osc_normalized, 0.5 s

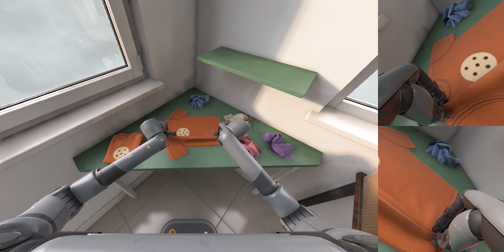R 568 -184 818, -1 1 -100, 100 0 -1, 1, tips 16 35 125, 24 52 125, 6 54 126, -13 47 121. L 568 137 819, 0 0 -100, -100 0 0, 0, tips 16 -37 125, 24 -53 126, 6 -54 126, -13 -47 121. Base. Head 0 49. Camera 128 0 1408, 66 0 -75, 0 -100 0

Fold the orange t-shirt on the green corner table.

[-0.024, -0.002, 0.243, -0.013, 0.011, -0.001, 1.00, 0.000, 0.000, 0.000, 0.000, 0.000, 0.000, 0.000, 0.000, 0.000, 0.000, 0.000, 0.000, -0.023, 0.001, 0.249, 0.000, 0.000, 0.000, 1.00, 0.000, 0.000, 0.000, 0.000, 0.000, 0.000, 0.000, 0.000, 0.000, 0.000, 0.000, 0.000, 0.000, 0.000, 0.000, 0.000, 0.000]
